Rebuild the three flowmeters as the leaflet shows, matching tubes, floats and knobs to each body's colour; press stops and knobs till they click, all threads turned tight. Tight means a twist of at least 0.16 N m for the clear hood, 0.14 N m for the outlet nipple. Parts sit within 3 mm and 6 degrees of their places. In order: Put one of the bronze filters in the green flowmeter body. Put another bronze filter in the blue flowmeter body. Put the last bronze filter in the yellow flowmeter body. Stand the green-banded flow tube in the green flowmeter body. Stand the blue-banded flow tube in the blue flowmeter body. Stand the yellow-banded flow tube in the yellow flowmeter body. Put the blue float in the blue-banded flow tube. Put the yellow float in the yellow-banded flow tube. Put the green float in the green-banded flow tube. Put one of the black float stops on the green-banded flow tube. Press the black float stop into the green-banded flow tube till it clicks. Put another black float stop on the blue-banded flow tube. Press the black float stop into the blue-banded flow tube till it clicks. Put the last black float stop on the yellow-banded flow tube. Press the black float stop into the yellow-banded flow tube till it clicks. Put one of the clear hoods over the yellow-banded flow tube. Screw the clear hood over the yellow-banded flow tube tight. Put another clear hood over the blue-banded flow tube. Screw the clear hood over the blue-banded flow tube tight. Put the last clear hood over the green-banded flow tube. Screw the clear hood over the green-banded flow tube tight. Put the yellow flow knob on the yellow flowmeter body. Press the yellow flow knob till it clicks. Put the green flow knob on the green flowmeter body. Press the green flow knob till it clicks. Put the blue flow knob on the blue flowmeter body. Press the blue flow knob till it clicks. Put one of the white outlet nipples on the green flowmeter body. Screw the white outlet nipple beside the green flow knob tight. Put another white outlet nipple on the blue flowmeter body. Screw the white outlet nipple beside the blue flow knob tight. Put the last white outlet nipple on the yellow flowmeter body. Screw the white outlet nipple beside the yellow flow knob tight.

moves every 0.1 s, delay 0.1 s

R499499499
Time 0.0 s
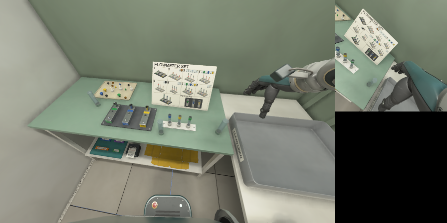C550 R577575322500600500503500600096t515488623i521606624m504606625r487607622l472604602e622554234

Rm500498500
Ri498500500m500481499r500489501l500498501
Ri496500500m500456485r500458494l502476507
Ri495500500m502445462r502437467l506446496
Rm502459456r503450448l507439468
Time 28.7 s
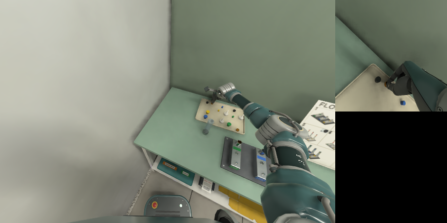C550 R583653398500600500526500596000t515542624i517554626m507543569r490541561l479540555e587584294

R498500492t501505499i501494498
R497500492
R497500494
R498500495t500504499i500495498
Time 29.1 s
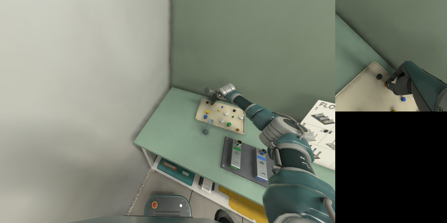C550 R582653395500600500526500596000t515543624i517554626m507543569r490541561l479540555e590584292

R499497497t500498500i499500499m500500502r500500501l500500501
R499495498t500489501i499509500m500500504r500500502l500499503
R499495499t500484500i499513500m500500505l500499504
Ri499512500m500500502r500500502
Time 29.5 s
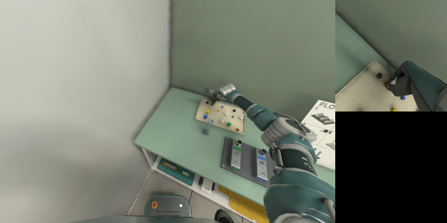C550 R582652395500600500526500596000t515537625i516558626m507543571r490541563l479540557e591584291

Rm499500502r500500502
hold
Rm500500501r500500502
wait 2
R499503499
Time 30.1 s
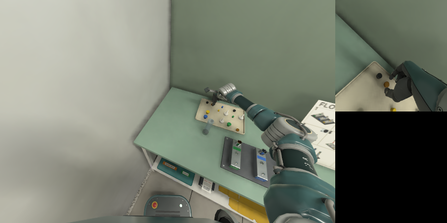C550 R582652395500600500526500596014t515526624i515567625m506543574r490541566l479539559e591584291

R498507499t500504500i500496500
R498508498t500505500i500495500
R499505498t500505500i500495500
Rt500504500i500495500
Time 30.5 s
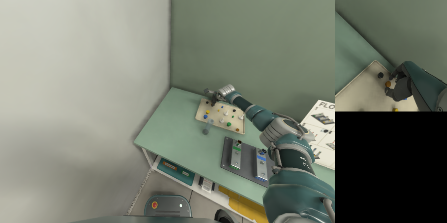C550 R582654395500600500526500596010t515529624i515565626m507543574r490541566l479539559e590585291

R499500499t500504500i500495500
Rt500502500i500499500
Rt501504499i501495499m500500499r500500499
Rt501507497i501492497m500500497r500500497l500500497
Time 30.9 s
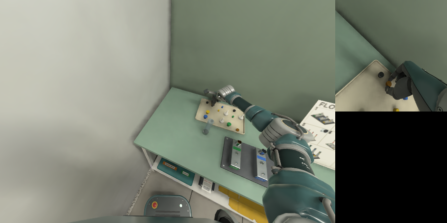C550 R582655395500600500526500596006t515532625i515561626m507543574r490541566l479539559e590585291

Rt501507498l501500497
Rt500508498i501492498m500500497r499500497
Rt501509498m500500497r499500497l501501498
R499497498m500500497l500500498
R499493498t501508498m500500497r500500497l500500498
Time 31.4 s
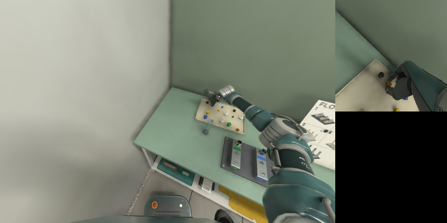C550 R582655395500600500526500596005t515532624i515560626m507544570r490541562l479539556e590585291

R499487498m500500497l500500498
R498478495
R497470490m500500497r500501498l500501498
R495463484
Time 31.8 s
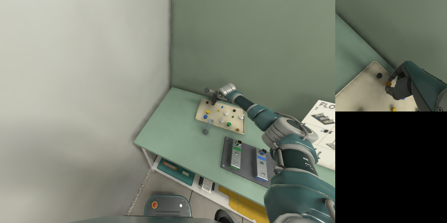C550 R582650394500600500526500596005t515532624i515560626m507544567r490541559l478540554e592583290

R494459481
R494458481
R494461481
R494466483
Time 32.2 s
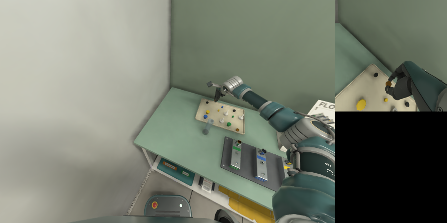C550 R580634388500600501527499596005t515532624i515560626m507544565r490541558l478541552e600577285

R495472486
R496478489
R497483490
R497489492
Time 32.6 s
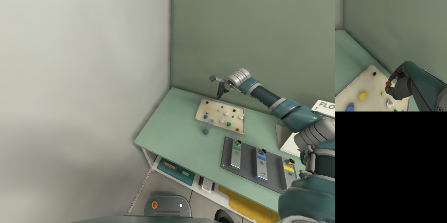C550 R579623382500600500527499596005t515532624i515560626m507544565r490541558l478541552e604572281

R498494495
R498498497
hold
hold
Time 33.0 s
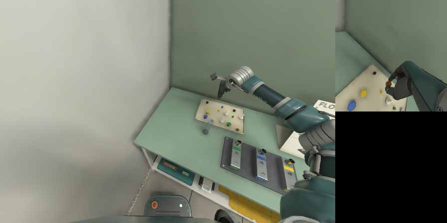C550 R578620380500600500527500596005t515532624i515560626m507544565r490541558l478541552e605571280

hold
B500500496
B500500486
B500500471
B500500457
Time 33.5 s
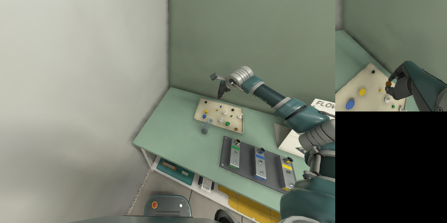C550 R578620380500600500527500596005t515532624i515560626m507544565r490541558l478541552e605571281

B500501445
B500501436
B500501428
B500500423
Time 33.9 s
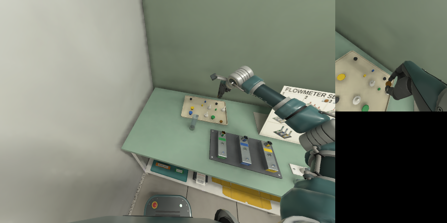C550 R578620380500600500527500596005t515532624i515560626m507544565r490541558l478541552e604571282

B500501420
B500501420
B500501423
B501500429
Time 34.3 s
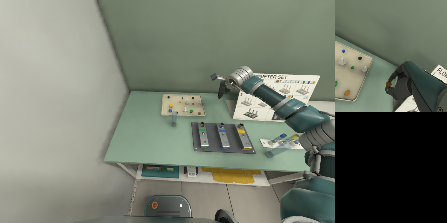C550 R578620380500600500527500596005t515532624i515560626m507544565r490541558l478541552e603571283

B501500437
B500501446
B500501457
B500500470
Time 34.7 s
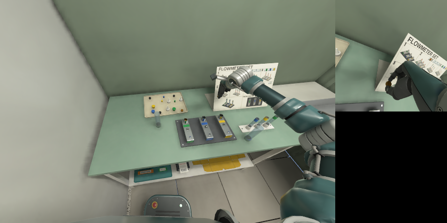C550 R578620380500600500527500596005t515532624i515560626m507544565r490541558l478541552e604571282

B500500485
hold
hold
hold
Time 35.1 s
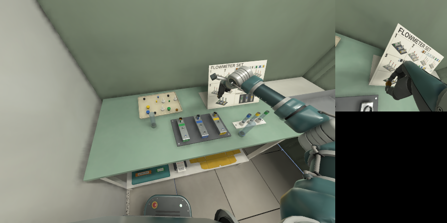C550 R578620380500600500527500596005t515532624i515560626m507544565r490541558l478541552e605571280

hold
hold
R499494499
R497489498500499500500
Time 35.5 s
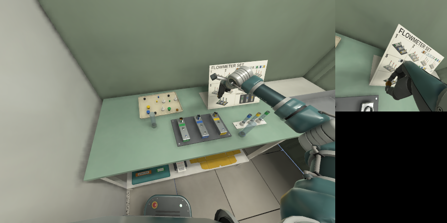C550 R578620380500600500527500596005t515532624i515560626m507544565r490541558l478541552e605571280

R489488492500495500500
R480493484500490500500
R473499479500486500500
R472506478500484500500
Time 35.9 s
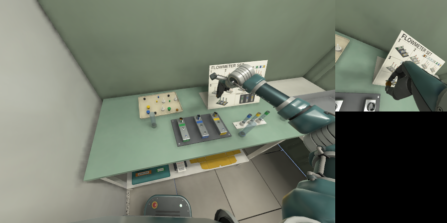C550 R573616376500600500517500598005t515532624i515560626m507544565r490541558l478541552e606570278

R472510479500483500500
R474511480500482500500
R475511481500482500500
R475512481500482500500
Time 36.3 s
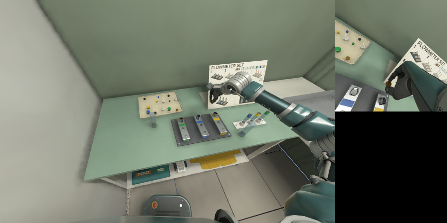C550 R562620369500600500493500600005t515532624i515560626m507544565r490541558l478541552e609571275

R474513481500483500500
R474514481500483500500
R475516481500484500500
R478517483500486500500
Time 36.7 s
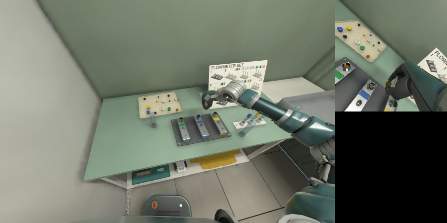C550 R552626361501600501469500595005t515532624i515560626m507544565r490541558l478541552e610573273

R485518488499490500500
R490516493500494500500
R495513496
R498509498500499500500
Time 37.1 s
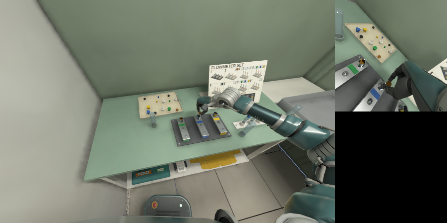C550 R546633357501600500457500590005t515532624i515560626m507544565r490541558l478541552e609575272

hold
hold
hold
hold
hold
hold
R499500499
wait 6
R498500499
hold
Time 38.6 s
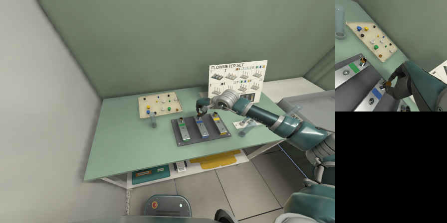C550 R547635357501600500456500590005t515532624i515560626m507544565r490541558l478541552e609576272

hold
R499499499
hold
R499501499
R499502500
R499504500
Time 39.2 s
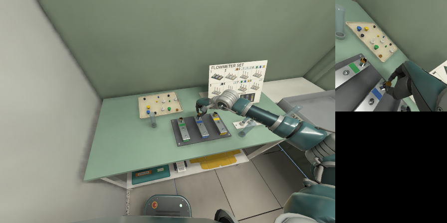C550 R546636357501600500457500590005t515532624i515560626m507544565r490541558l478541552e609576272

R499504500
R498503499
R498502499
R498502499
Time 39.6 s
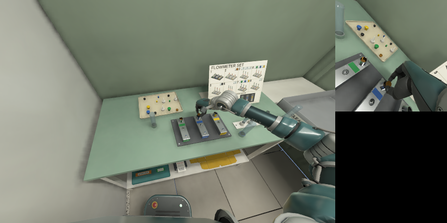C550 R546637358501600500457500590005t515532624i515560626m507544565r490541558l478541552e609577273

R499503499
R499503499
R499503499
R499502499t502507498i501491497m500501500r500501499l500501500
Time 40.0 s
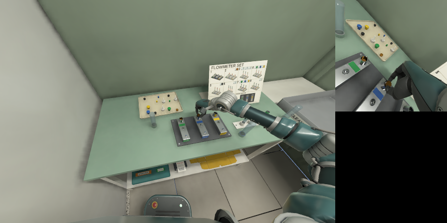C550 R546639358501600500456500590005t515532624i515560626m507544565r490541558l478541552e608577273

hold
hold
hold
Rt500504499i500496499
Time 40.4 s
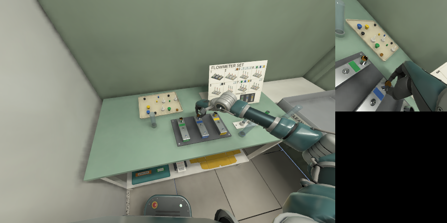C550 R546639358501600500456500590006t516531624i516559625m507545565r490542557l478542552e608578273

Rt500501500i500501500
Rt500499500
Rt500498500i500502500
Rt500498500i500502500
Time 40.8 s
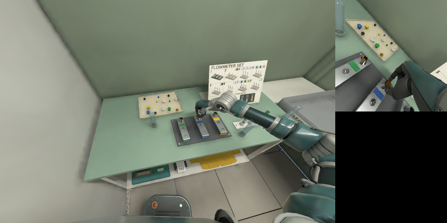C550 R546639358501600500456500590008t516530625i516561626m507545565r490542557l478542552e608578273

Rt500497500i499503500
Ri500504500m500500502r500500502l500500502
Rm499501504r500500504l501497503
Ri500502500m499499506r500499503l501498504
